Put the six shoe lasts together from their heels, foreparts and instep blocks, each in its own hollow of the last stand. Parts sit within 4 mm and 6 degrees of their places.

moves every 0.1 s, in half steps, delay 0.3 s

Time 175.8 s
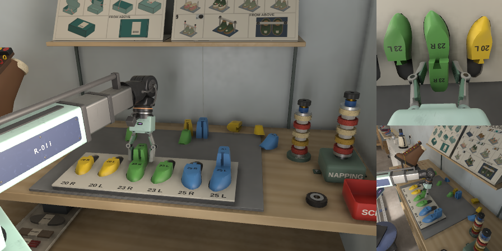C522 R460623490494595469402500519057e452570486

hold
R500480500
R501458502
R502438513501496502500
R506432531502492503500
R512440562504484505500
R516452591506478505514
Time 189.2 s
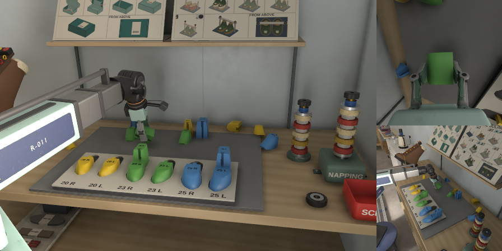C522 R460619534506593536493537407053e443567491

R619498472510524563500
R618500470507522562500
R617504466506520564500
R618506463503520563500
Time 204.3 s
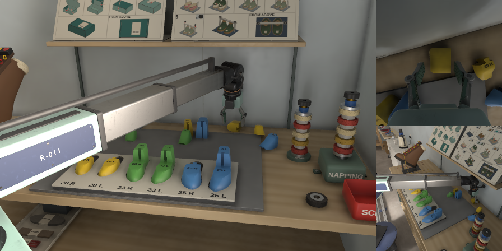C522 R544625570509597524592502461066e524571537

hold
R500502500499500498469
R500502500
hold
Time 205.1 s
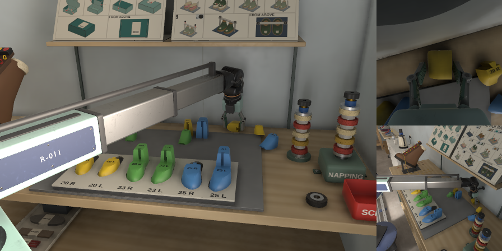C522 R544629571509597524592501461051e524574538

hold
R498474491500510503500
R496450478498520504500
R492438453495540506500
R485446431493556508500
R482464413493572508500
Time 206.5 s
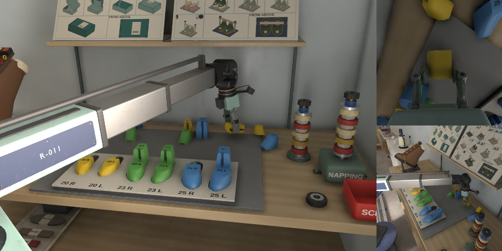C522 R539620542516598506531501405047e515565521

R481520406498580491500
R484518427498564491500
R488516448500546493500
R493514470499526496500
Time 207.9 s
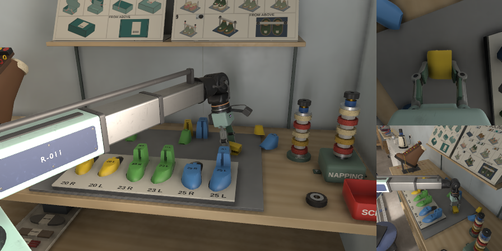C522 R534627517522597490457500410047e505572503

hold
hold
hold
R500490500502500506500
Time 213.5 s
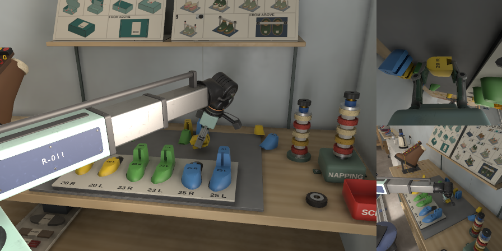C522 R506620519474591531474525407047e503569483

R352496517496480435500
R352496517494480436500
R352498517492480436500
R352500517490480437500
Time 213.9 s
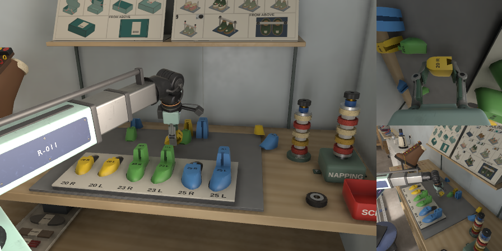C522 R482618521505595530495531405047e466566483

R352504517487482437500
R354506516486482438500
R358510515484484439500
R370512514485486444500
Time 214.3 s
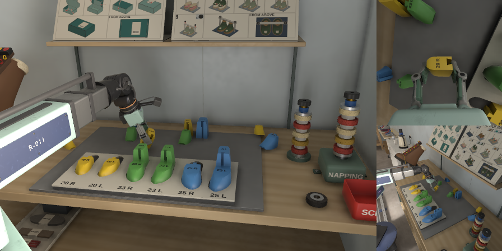C522 R458618524536589529516525404047e430569483

R396518512486490455500
R426522509491494469500
R459524506494496482500
R481520502
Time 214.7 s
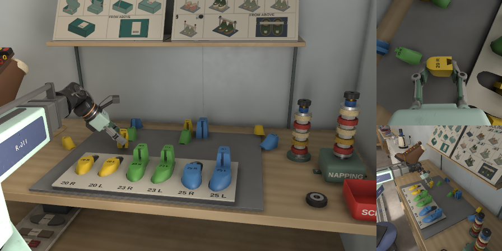C522 R435620526561574527531509405047e399577486

R496514501
R498508501500500500500
R500506500
hold
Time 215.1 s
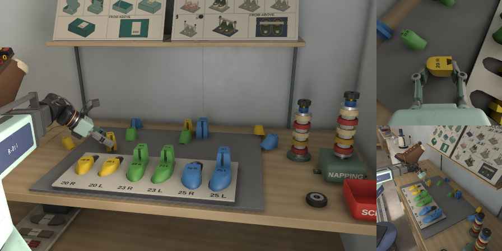C522 R425623527571566526534500406047e386584487

hold
R500506500498500501518
hold
hold
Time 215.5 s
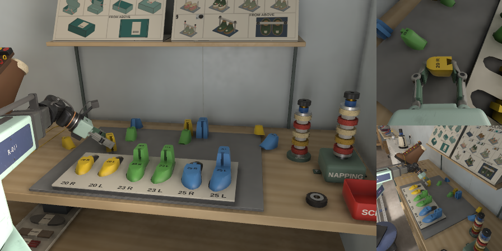C522 R425624527571565526534500406047e386585487

hold
hold
hold
hold
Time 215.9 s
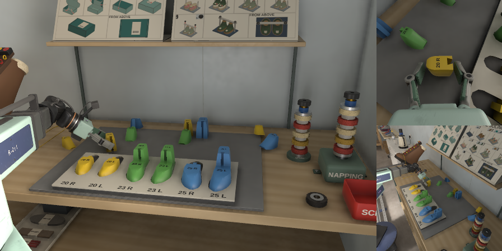C522 R425625527571565526534500406066e386585487

hold
R500476500494496502500
R500450500486490505500
R502426499473478511500
R503416498460466513500
R504422499451454518500
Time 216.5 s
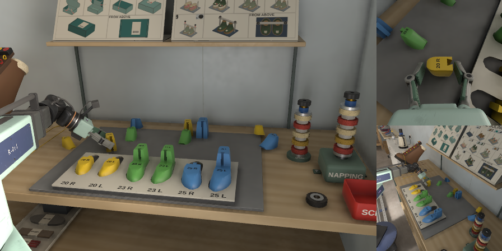C522 R425623527571566525535498406066e386585487

R504432499446444521491
R504452499445438524500
R503468498447436526500
R503484498449434526500
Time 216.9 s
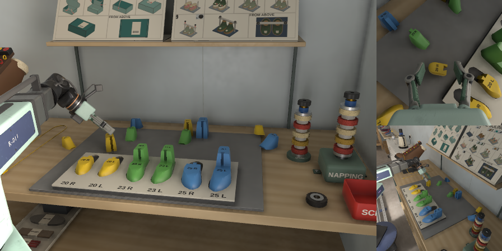C522 R425610526561576522553482417066e390570489

R503494498453430528500
R503506498459428529500
R503512498463426531500
R503516498466426531500
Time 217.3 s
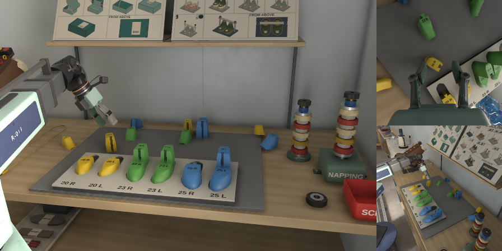C522 R426605526542589515581471448057e399559492

R502520499470426533500
R502522499474428532500
R503522500480432530500
R503518498487446525500
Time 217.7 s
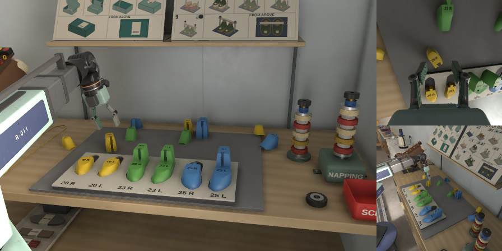C522 R427607526522597508597479491057e410556496

R503516498492462519500
R502512499496478511500
hold
R500502500
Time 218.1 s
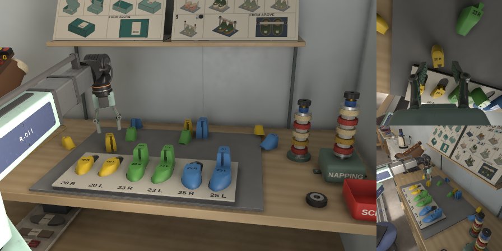C522 R427610526504600502596496527057e419557500

hold
hold
hold
hold
R500514500498500501500
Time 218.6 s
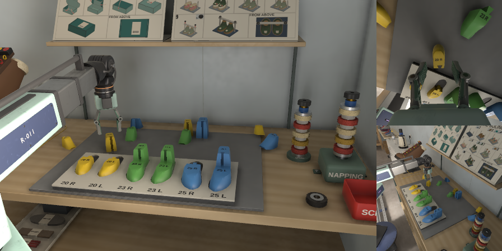C522 R427612525500600500594499534057e422558501

R499528498
R499544498
R499552498
R499554498
R498552501
R498542501
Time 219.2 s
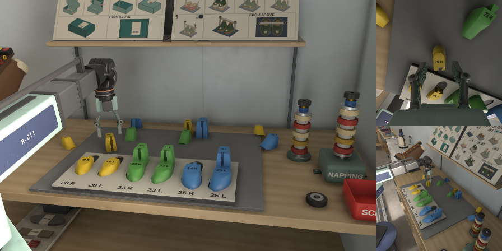C522 R427615525500600500594500534057e422561501

R500532500
R500520500
hold
R500504500
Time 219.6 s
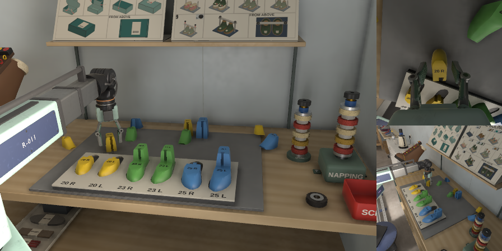C522 R427624525500600500594500534057e422568501

R500500500500500500467
R500500500
R500502500
hold
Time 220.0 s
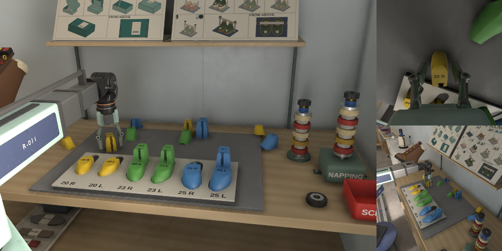C522 R427626525500600500594500534057e422570501

hold
hold
hold
hold
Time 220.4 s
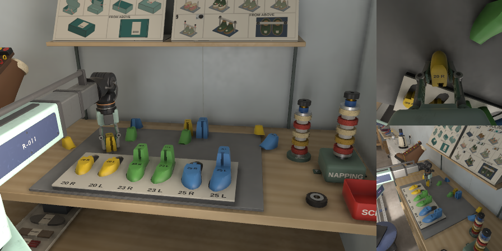C522 R427626525500600500594500534035e422570501

R495484486501508502500
R490464470501518504500
R477448437502534509500
R468444409500550513500
R461454389499562516500
R458464386498564517500
R465482404498554514500
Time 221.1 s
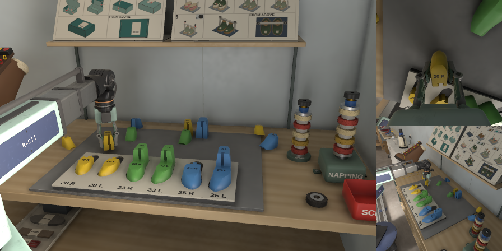C522 R425622521498600500597502526035e421566497

R474494429497538510500
R485500461498522504500
R494500482
R498500494498504501500
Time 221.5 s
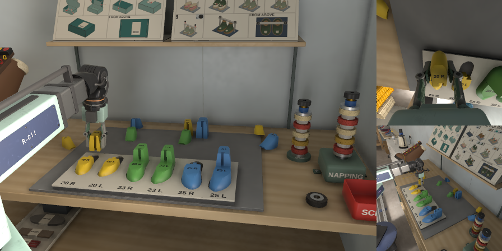C522 R419615504490599502599510493035e419562478

hold
hold
hold
hold
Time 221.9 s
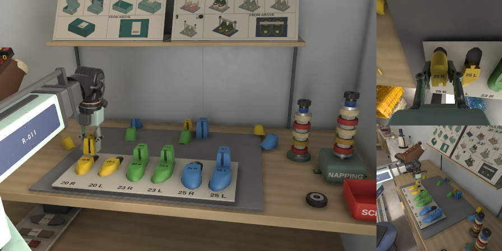C522 R417615499488599502598512483035e418562473

R501504502
R501508502
R501512502
R500512500
R496508498
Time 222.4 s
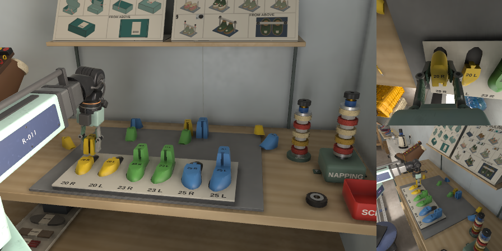C522 R418616499488599502598512483035e419562473

R494506495
R492504496499498496500
R493508498498500491500
R496508501497500482500
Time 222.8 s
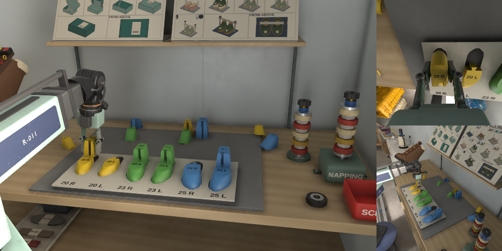C522 R417617499488599502598512483035e419563474

R498508501497500480500
R498504501497500482500
hold
hold
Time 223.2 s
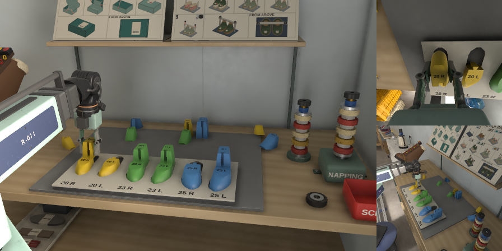C522 R416619498494600501598507483035e416564473

R500500500
hold
hold
R501512502
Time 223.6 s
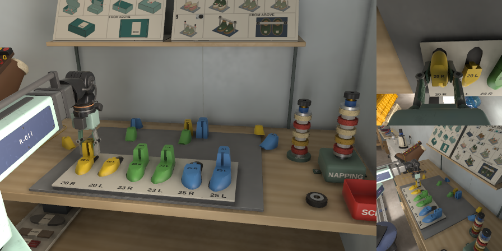C522 R416619498500600500599500483035e412564474

R501522502
R501526502
R500520500
R500512500
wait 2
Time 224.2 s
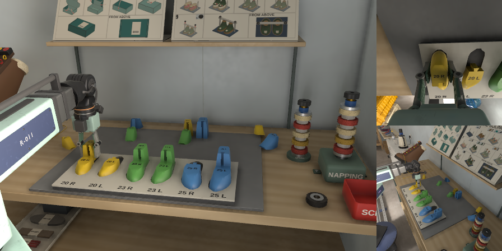C522 R416622499500600500599500483035e412567474

R500502500
hold
R500502500500500500518
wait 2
R500502500
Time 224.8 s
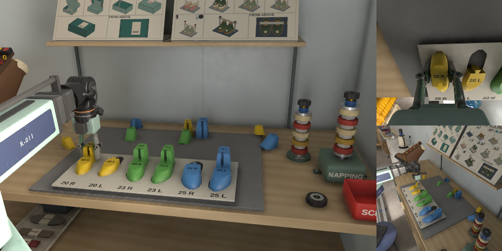C522 R416623499500600500599500483035e412568474

hold
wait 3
R500474500
R501448502
R506424511
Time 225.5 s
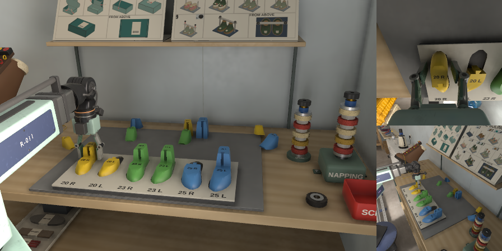C522 R416623499500600500599500483053e412568474

R512418526
R524428555500498500500
R536446581500496500510
R546468603
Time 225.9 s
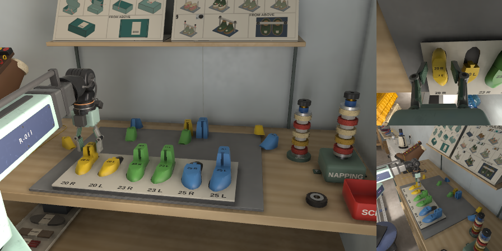C522 R417615499500600500599500483053e412563475

R553488616500494500500
R556504623
R557516625500494500500
R557526625
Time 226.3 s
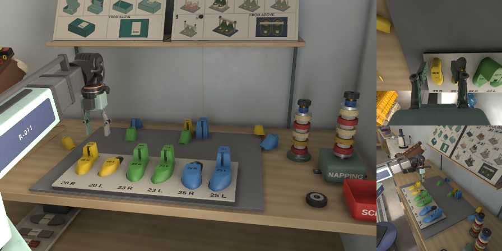C522 R422607512500600500599500485058e417554486

R557532625502494499500
R554536620
R551536610502496499500
R541532587
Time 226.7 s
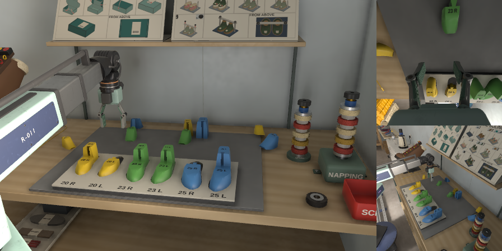C522 R431609532499600499599500488063e425555506

R529528561
R517520535
hold
hold
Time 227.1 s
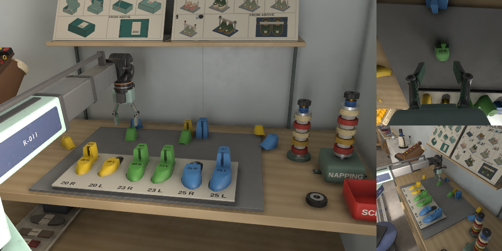C522 R439615550500600500599500490063e432560524

R498500501500498500500
hold
hold
hold
hold
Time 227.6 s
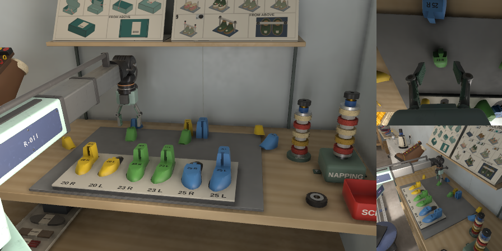C522 R440617553500600500599500490063e434562529

R502518499
R503536498
R503550498
R503554500
R502546499
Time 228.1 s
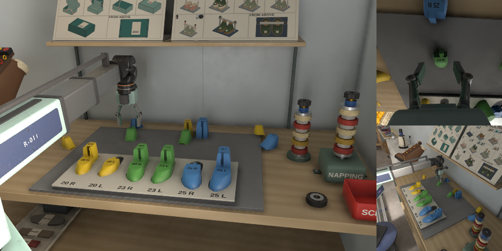C522 R440617553500600500600500491063e434562529

R500534500500500500467
R500520500
R500510500
R500504500
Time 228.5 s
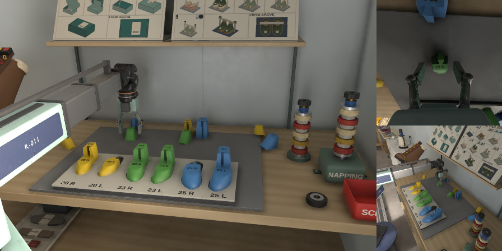C522 R441625552500600500600500491063e434569528

hold
hold
hold
hold
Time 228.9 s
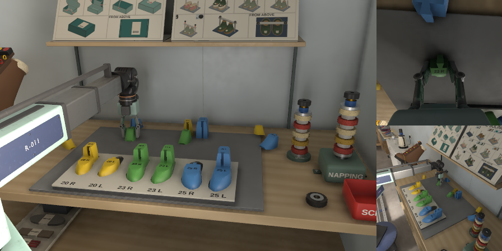C522 R441628552500600500600500491041e434571528

R500494500
R500482497
R503468488
R507458470502502499500
R514452439500502497500
R521446409499504496500
R526442382498504494500
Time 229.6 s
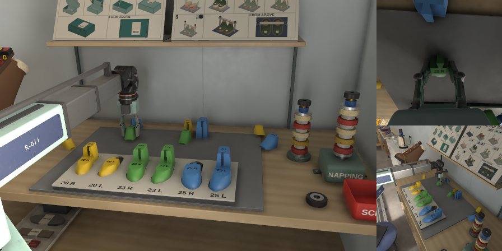C522 R441625552500600500600500491041e435569528

R531444369498504494500
R530446361500504493500
R531450359500504493500
R531456359498504491500
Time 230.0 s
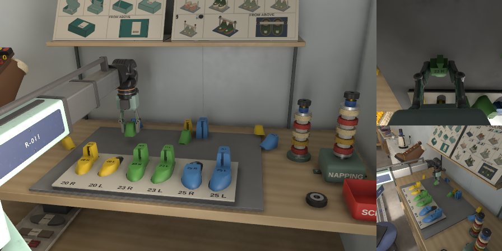C522 R444617540502600500599498489041e436562516

R532462357497504492500
R533472359497506492500
R532482360498506494500
R530494364498506494500
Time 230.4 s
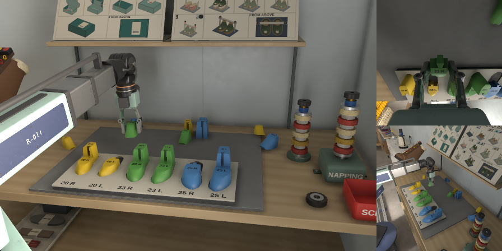C522 R449609517506600500599494487041e438555494

R528502375498504494500
R520510401498502494500
R515514431498502494500
R508512461
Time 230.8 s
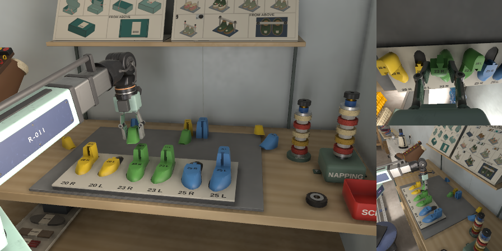C522 R455605494509600499598491484041e439553473

R505506481
hold
hold
hold
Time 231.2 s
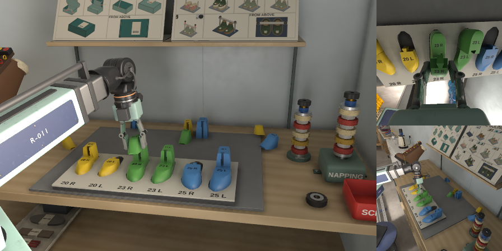C522 R458607481512599498598488482041e440555460

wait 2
R498504501501500502500
R500510503
R500512503500498503500
R500512503
R498508504
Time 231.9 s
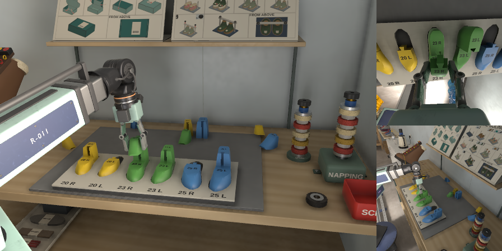C522 R458607480513599498598487482041e440555460

R496506505
R496504505501500504500
R500506503503500510500
R503506500503500518500
